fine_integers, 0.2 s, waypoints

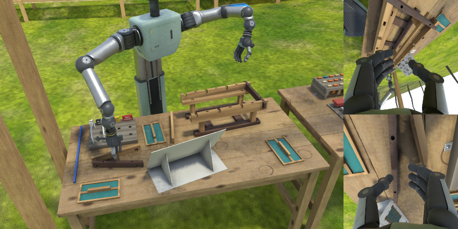R 443 -569 90, 0 0 -100, -85 52 0, 34, tips 0 -26 145, 23 25 147, 0 25 146, -23 25 146. L 450 404 379, 30 -50 -81, 95 9 30, 33, tips 0 27 145, 23 -25 146, 0 -24 146, -23 -25 147. Base. Camera 1688 -946 1251, -69 43 -59, 56 82 -6
44301,-56873,8957,15302,-27413,33,3358,0,-2633,14468,2303,2486,14687,0,2495,14632,-2303,2532,14617,44969,40402,37854,17859,17976,-1998,3343,0,2667,14451,2303,-2451,14613,0,-2446,14603,-2303,-2489,14654,0,0,0

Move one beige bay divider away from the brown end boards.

40437,-55504,8985,17504,-26053,-1,3405,0,-2674,14478,2303,2477,14693,0,2476,14625,-2303,2486,14609,44916,40388,37890,17856,17971,-1991,3359,0,2682,14445,2303,-2462,14607,0,-2458,14597,-2303,-2456,14646,2,19,0
